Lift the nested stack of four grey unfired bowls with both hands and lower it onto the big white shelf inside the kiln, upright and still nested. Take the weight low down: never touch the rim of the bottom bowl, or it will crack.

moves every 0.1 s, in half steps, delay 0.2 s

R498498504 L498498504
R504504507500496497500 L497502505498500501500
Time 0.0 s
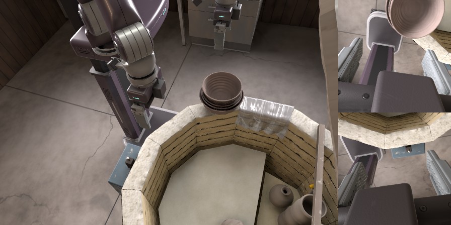C555 R475631345501600499464500407094e449531393 L531636421499600500464500407094e499536465

R512516511503488495500 L494508511496498501500
R525528516505480490500 L489516515493498501500
R534540521505472488500 L485522519491498502500
R538546525507468486500 L483526520489498502500
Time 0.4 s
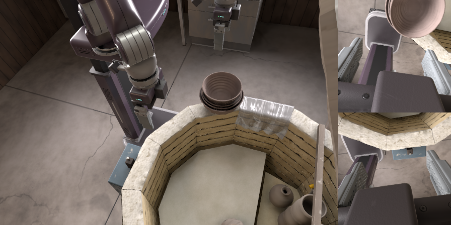C555 R477634346503600501470502405094e449531392 L530638422499600499465498406094e499536465

R539550527508466485500 L483528523487496503500
R541550525507468483500 L483528523487496503500
R542552527507468483500 L483528523490496504500
R542552527507466483500 L482528522490498504500
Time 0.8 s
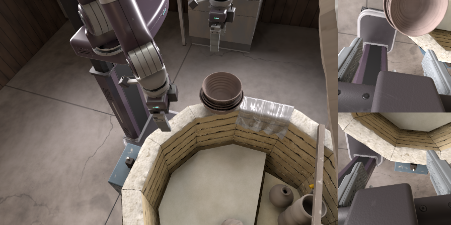C555 R485644351511599508493509401094e453535387 L527643426497599490467490406094e499535468

R542552527507466483500 L482528522488498505500
R541550528508468485500 L484528522488498505500
R539550529508468485500 L484528522487496503500
R539550529507468483500 L483528520489496502500
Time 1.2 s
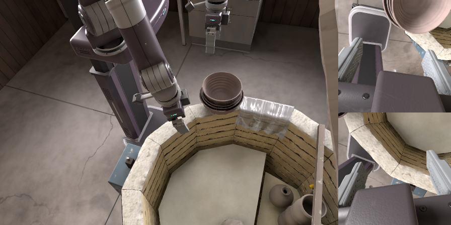C555 R494655356519597517518514403094e459543381 L524650430494598482469482407094e500536469

R538550528507466483500 L485528519489496502500
R537548526507466483500 L486526518489498502500
R535548528507468483500 L490526516487498503500
R535546528507468483500 L489526515488498505500
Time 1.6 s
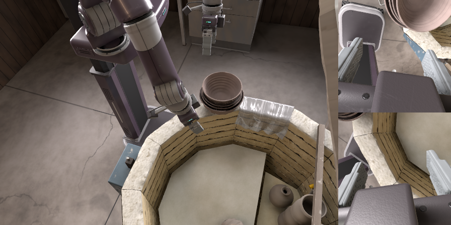C555 R502666361523593527542516411094e466553376 L521656434493596474473474408094e502538471

R532544528508468485500 L491526514490496504500
R531540526508468485500 L492524512489496502500
R527540524507468483500 L494522511489496502500
R524538524507468483500 L494520508487498503500
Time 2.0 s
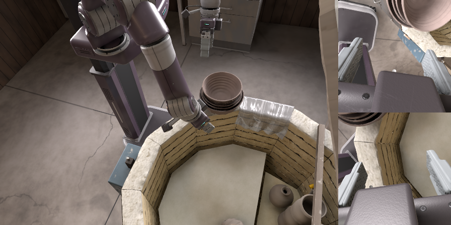C555 R510676366525589538563515424094e472564372 L519662436492594467475466409094e503544474

R521536524507466483500 L497520508487498503500
R520532523508468485500 L500518506489496502500
R517528522508468485500 L501518502490496504500
R512522519507470486500 L502514499490498504500
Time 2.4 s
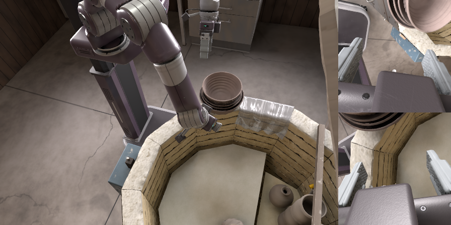C555 R515685371523584549581511443094e477576369 L518667438490590458478457412094e503550478

R507518517505476488500 L503512500491498502500
R505514514503484492500 L503510500493498501500
R505512512502490493500 L503508497
R502508509502494496500 L504506499
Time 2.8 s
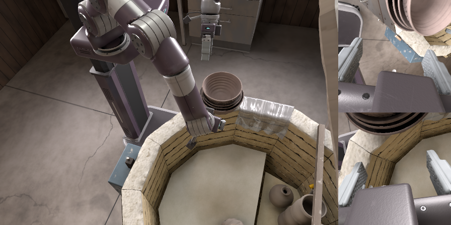C555 R517690374520579557592505461094e480585368 L519670437489587452481451415094e505554479

R500504506
hold
hold
hold
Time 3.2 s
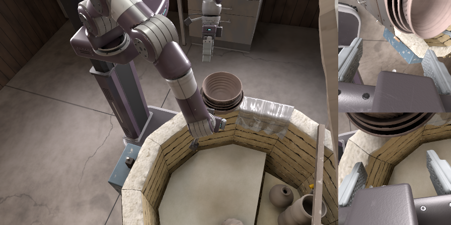C555 R518692375519578559593504464094e482588367 L520671436489587451481450415094e506556479

hold
hold
R498496504 L497498503
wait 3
R500500503 L503498503
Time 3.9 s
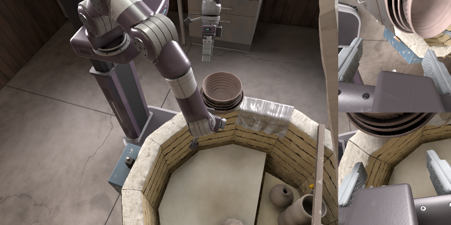C555 R518691376519578559593504464094e481587368 L520671437489587451481450415094e506556479

R505510509 L519504497
R509522516 L538514488
R514532522 L551528479
R515538526 L553538472
R514536525 L542548466
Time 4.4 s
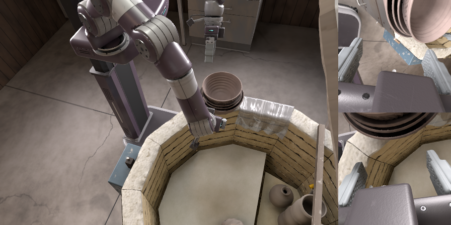C555 R519694377519578559593504464094e483590368 L523673435489587451481450415094e509558478

R511532525 L531556462
R510526526 L518560460
R508524527 L508558461
R510518523 L502548466
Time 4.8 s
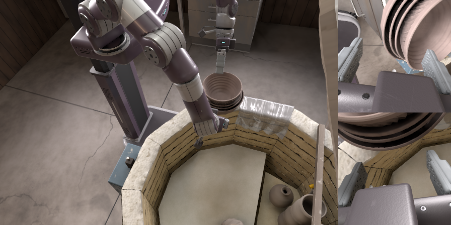C555 R522702382519578559593504464094e486596370 L533683428489587452481450415094e517569472

R507512520 L499536472
R506506519 L496524477
R505504517 L494512484
R505500517 L494504487
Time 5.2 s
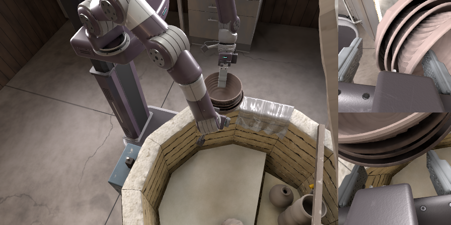C555 R525706387519578559593504464094e488600373 L534694421489587452481450415094e519580466

R506498519 L495500488
R506498519 L495498488
R505498517 L496498490
R502498511
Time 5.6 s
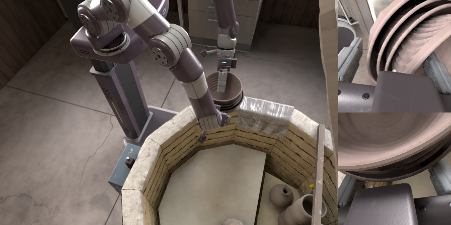C555 R526707390519578559593504464094e489600375 L534696417489587451481450415094e518582464

hold
L499496498
hold
hold
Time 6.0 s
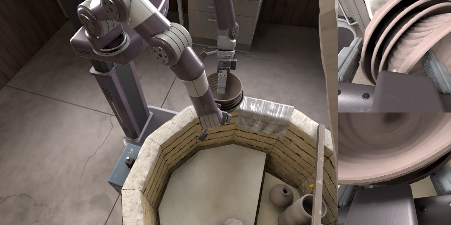C555 R526707391519579559593504464094e490600376 L533696416490587452481451415094e517582463

R501496510 L498496494
L496496493
R501490510 L496488493
R501480510 L495476491
R498466504 L494462487
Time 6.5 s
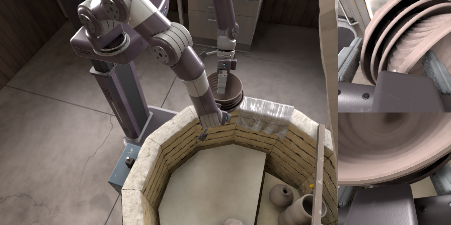C555 R526707391519579558593504464094e490600376 L533696416490588453481452414094e517582462

R493454495502502499500 L489452478
R483450480502506499500 L481448461494508502500
R474450462502510499500 L475448442494512502500
R464460447503516500500 L469456423494518502500
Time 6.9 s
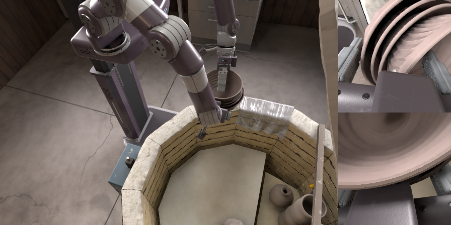C555 R525700390520579558593504463094e488595376 L533689414490588453481452414094e516577462

R459470438503522500500 L464466414496524501500
R456480438503524500500 L464478414496528501500
R456488441502526499500 L466486416494528502500
R458494444502526499500 L465492418494526502500
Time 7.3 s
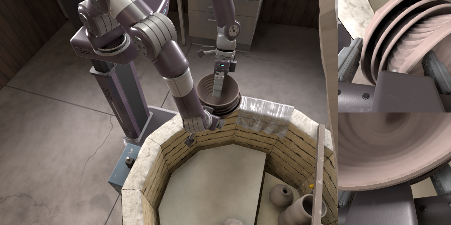C555 R517694376527579555587504452094e480588369 L528682399484588456470453417094e513573455

R458496444502526499500 L465492418494526502500
R457498439503526500500 L463496415494526502500
R456502438503526500500 L462500411494526502500
R460504439500522500500 L460500415496522501500
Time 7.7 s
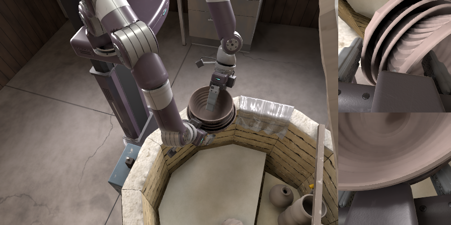C555 R508694362537579549577503437094e470587362 L522682383475588459456452424094e510578446

R465504443500516500500 L464500423496518501500
R473502452502512499500 L466500434494512502500
R478502460502508499500 L471500446494508502500
R485500474 L474498459
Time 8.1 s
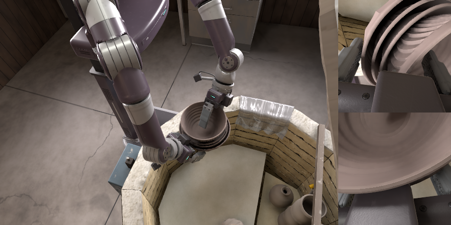C555 R499696348543579544568504426094e461589356 L516684367470588463445452431094e507589438

R490498482 L479496470
R498496494
L489492494
hold
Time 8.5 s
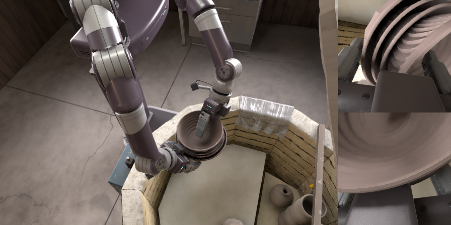C555 R495697341544579543566504425094e457592352 L513685359469588463444452433094e504598434

hold
R502494509 L490494498
R502500509e502508499 L490500498e500514497
R504510507e502516499 L490508498e500524497
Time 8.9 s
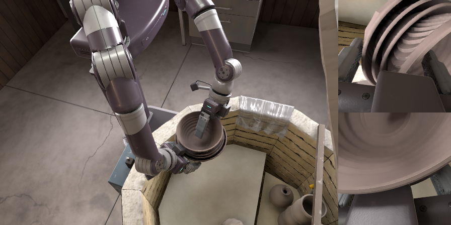C555 R495697341544579543566504425094e457593352 L513685359469588463444452433094e504598434

R504518507e502526499 L492516497e500532497
R504524507e502534499 L492522497e500540497
R504532507e502540499 L492530497e499546498
R504540507e502548499 L490538498e499554498
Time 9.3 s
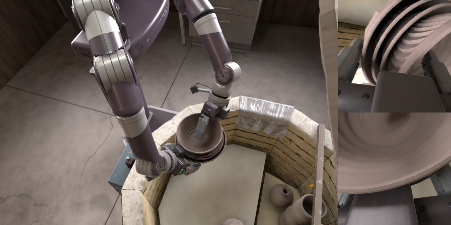C555 R495701341544579543566504425094e457596352 L513689359469588463444452433094e504601434

R504546507e502554499 L492544497e499560498
R504544507e503552500 L492542497e500558497
R504540507e501548502 L492538497e499554498
R504538507e501548502 L490538498e500554500
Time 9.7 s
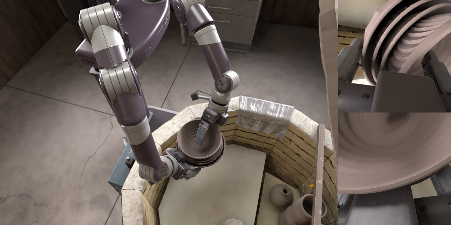C555 R495711341544579543566504425094e457605352 L513699359469588463444452433094e504611434

R502538509e503546500 L492538499e499554498
R504536507e502546499 L490536498e499552498
R504538507e503546500 L492536497e500552497
R504540507e503548500 L492538497e500552497
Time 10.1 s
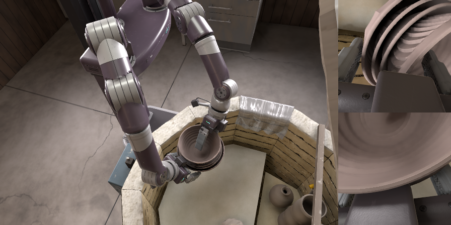C555 R495721341544579543566504425094e457615352 L513709359469588463444452433094e504621434

R505536509e501544502 L493534498e500550500
R504532507e501542502 L492530497e500548500
R504532507e502540499 L492530497e499546498
R504534507e502542499 L490532498e499548498
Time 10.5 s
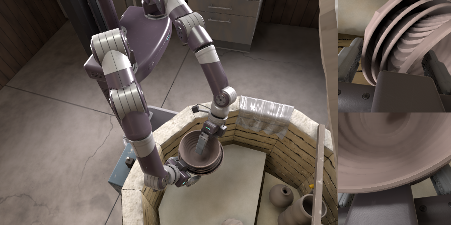C555 R495730341544579543566504425094e457625352 L513718359469588463444452433094e504630434

R504532507e503542500 L492532497e499546498
R504532507e501542502 L492532497e499546498
R504532507e503540500 L490530498e499546498
R504528507e502538499 L492526497e500542500
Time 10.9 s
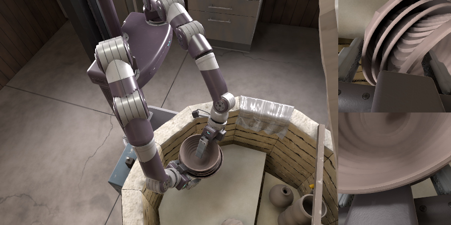C555 R495739341544579543566504425094e457633352 L513727359469588463444452433094e504639434

R504526507e503534500 L492524497e499540498
R504524507e503534500 L492524497e499538498
R504526507e503536500 L492524497e499540498
R504526507e503536500 L492524497e500540500
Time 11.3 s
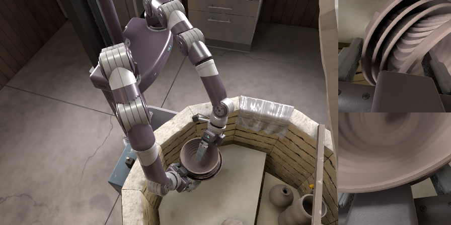C555 R495746341544579543566504425094e457641352 L513734359469588463444452433094e504646434

R504528507e503536500 L492524497e500540500
R505524506e503534500 L492522497e499538498
R504526507e503534500 L492524497e499540498
R505522506e503532500 L492522497e500538497
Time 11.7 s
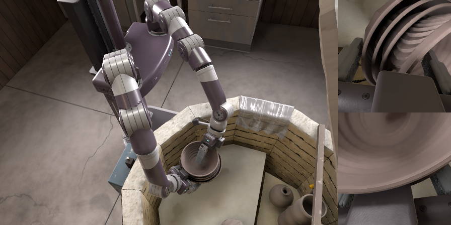C555 R495753341544579543566504425094e457648352 L513741359469588463444452433094e504653434

R504524507e503532500 L492522497e499536498
R505524506e503532500 L492522497e499536498
R504524507e501534502 L490522498e500538497
R504522507e501532502 L492520497e500538497
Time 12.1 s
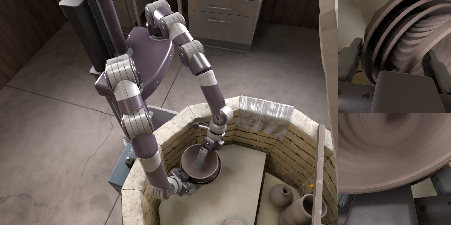C555 R495759341544579543566504425094e457654352 L513747359469588463444452433094e504660434

R504522507e501530502 L492520497e500538497
R504522507e503532500 L492522497e500538497
R505522506e503532500 L492522497e500538497
R504522507e503530500 L492520497e500536497
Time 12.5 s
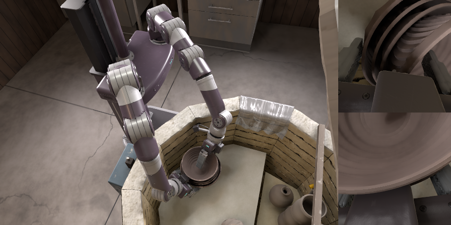C555 R495766341544579543566504425094e457661352 L513754359469588463444452433094e504666434

R504520507e503528500 L492518497e500532497
R504518507e503528500 L492516497e500532497
R504516507e501524502 L492514497e499530498
R504508507e501518502 L492506497e499522498
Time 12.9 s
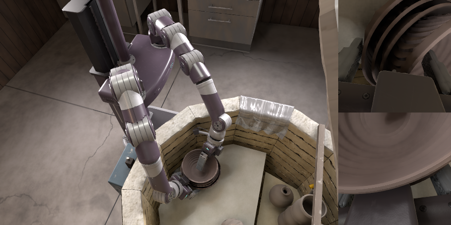C555 R495772341544579543566504425094e457667352 L513760359469588463444452433094e504672434

Re502508499
Re503502500 Le500506497
hold
Re501504502 Le500510497
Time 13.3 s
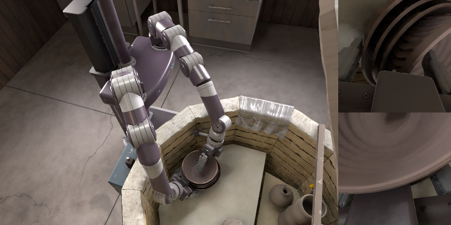C555 R495774341544579543566504425094e457670352 L513762359469588463444452433094e504675434

hold
hold
L492494497
R504498507
R504500507e503508500 L492498497e500512500
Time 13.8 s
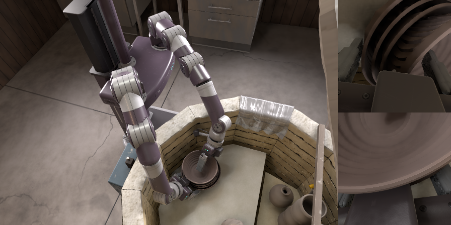C555 R495774341544579543566504425094e457670352 L513762359469588463444452433094e504675434

R505502506e503510500 L492500497e500516500
R505502506e501510502 L492500497e500516500
R498498501500500500500e500502500 L498496504500500500500e500502500
R498496501
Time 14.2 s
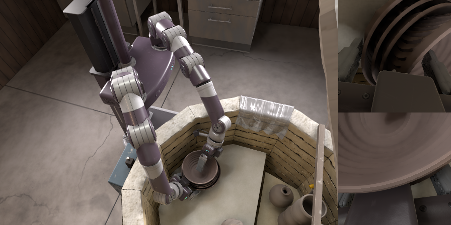C555 R495775341544579543566504425094e457671352 L513763359469588463444452433094e504676434

hold
hold
hold
R496498498498500501500 L500496503500500500500
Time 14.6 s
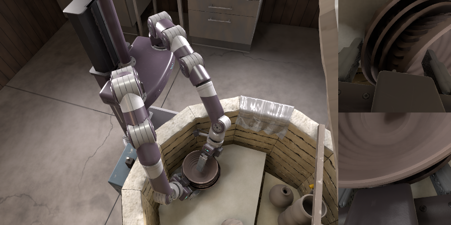C555 R495775341544579543566504425094e457671352 L513763360470588463444452432094e504676434

R492498497497500503500 L502496506502500499500
R486498491494500505500 L506492510503500497500
R480496486492500509500 L512490516505500496500
R474490483491500511500 L514482519506500495500
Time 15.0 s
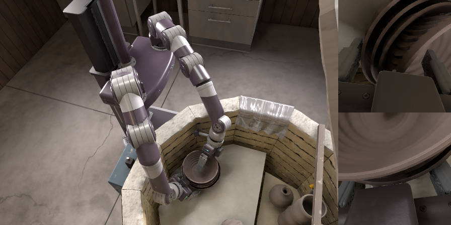C555 R494775341543580542566504425094e457671352 L513763360470588464443453432094e504676434

R473480481489500512500 L513474518506500495500
R477464483491500511500 L510458515506500495500
R481448485492500509500 L508444515505500496500
R486426491495500507500 L505426512503500497500
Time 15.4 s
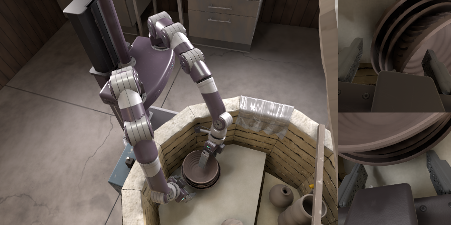C555 R489772337536586536565504424094e456666352 L516759363473591468442458430094e505671434

R490408495 L504412507503500497500
R494396500498500501500 L502402506
R497390500e496408517 L500400503e495462507
R500390497496500501500 L501398502497500497500
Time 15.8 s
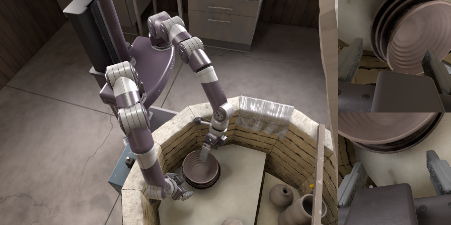C555 R487756334533588533565504424094e455653355 L518743365475592469441461429094e504658436

R500398494491502502500 L504396499493498495500
R499412493490502504500 L505408496492496494500
R499432493491502502500 L505430496493496495500
R500458494 L503454497
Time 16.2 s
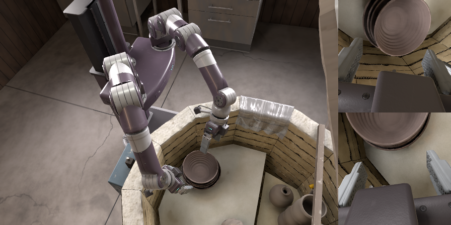C555 R486735333532590528564501423094e453634361 L518722364478592467441460430094e502646441

R500476497497500500500 L502472499499500498500
R500488500 L500488500499500498500
hold
hold
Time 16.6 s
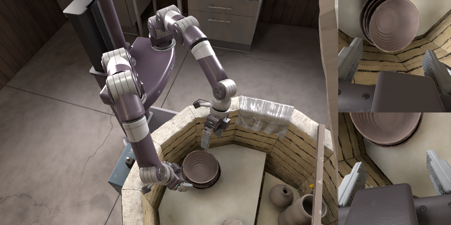C555 R486727332532592524563498422094e452627366 L519714363480591464441460430094e501640443

hold
hold
hold
hold
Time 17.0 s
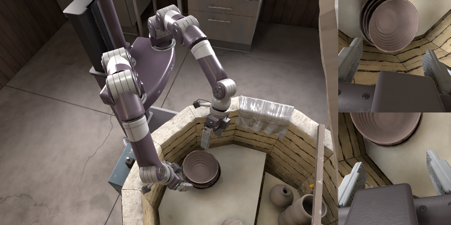C555 R486727332532592524563498423094e452627366 L519714363481591464441460430094e500639443

hold
hold
hold
hold
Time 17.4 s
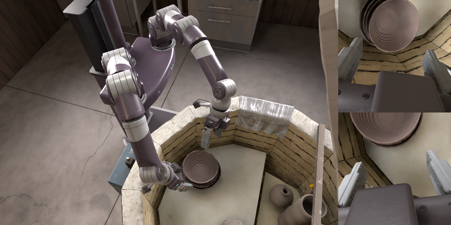C555 R486727332532592524563498423094e452627366 L519714363481591464441460430094e500639443

done
